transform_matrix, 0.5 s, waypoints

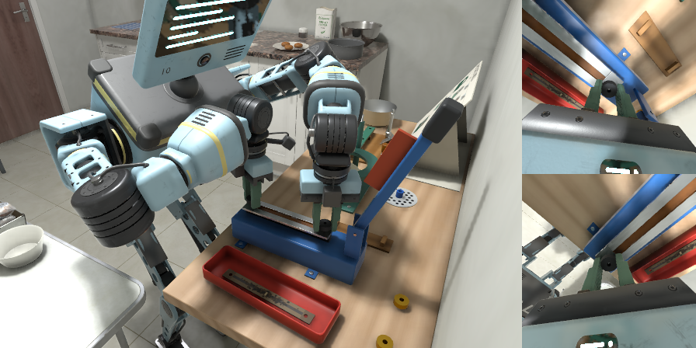R 403 -32 950, 0 0 -100, 95 -33 0, 25. L 578 4 949, 0 0 -100, 75 66 0, 25. Base. Camera 874 -506 1434, -58 62 -53, 74 68 -1
right matrix: 0.326 0.945 0.003 0.403 0.945 -0.326 -0.002 -0.032 -0.001 0.003 -1.000 0.950; gripper: 0.025
left matrix: -0.662 0.749 0.001 0.578 0.749 0.662 -0.001 0.004 -0.002 0.000 -1.000 0.949; gripper: 0.025
base: 0.000 0.000 0.000

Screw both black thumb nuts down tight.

right matrix: 0.741 0.671 0.002 0.403 0.671 -0.741 -0.003 -0.032 -0.001 0.004 -1.000 0.950; gripper: 0.022
left matrix: -0.212 0.977 0.001 0.578 0.977 0.212 -0.001 0.004 -0.001 0.001 -1.000 0.949; gripper: 0.022
